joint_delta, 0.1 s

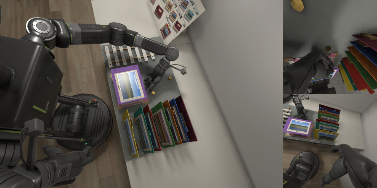R joints 131 64 -72 130 127 -102 84, 251 -190 1104, -43 22 -88, 90 -1 -44, 96, tips 15 -12 123, 23 106 124, 6 106 125, -10 40 66, -22 39 60. L joints 71 30 -56 58 116 -105 94, 504 113 882, -50 -86 4, 14 -4 99, 0, tips 15 -42 124, 23 -53 125, 6 -55 125, -10 -43 55, -22 -42 51. Torso joints 214. Base. Camera 426 -155 1592, 6 33 -94, 99 8 9

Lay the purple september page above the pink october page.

Rt500500500m500500500r500500501l501500500 L497498499496498501496500t504483493i499506498m499511494r500500500l501500500 B500500500
